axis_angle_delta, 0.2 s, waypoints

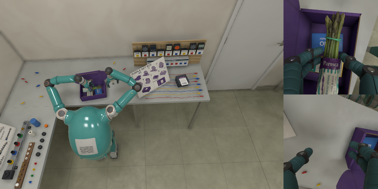R 406 -237 168, 10 0 -99, -34 94 -4, 79, tips 0 -49 145, 12 47 147, -12 47 147. L 403 -11 127, 17 -31 -94, -97 -21 -11, 36, tips 0 28 145, 12 -24 147, -12 -26 147. Base. Camera -721 -521 1646, 55 0 -83, -6 -100 -4

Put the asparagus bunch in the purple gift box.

right position: 0.0 0.0 0.0; gripper: 7.9; thumb: 0.0 0.0 0.0; index: 0.0 0.0 0.0; middle: 0.0 0.1 0.0
left position: 0.6 0.3 -0.6; rotation: 0.00 0.00 -1.00 1.5; gripper: 2.1; thumb: 0.0 -0.8 -0.2; index: 0.0 0.6 -0.1; middle: 0.0 0.5 -0.2
base: 0.0 0.0 0.0
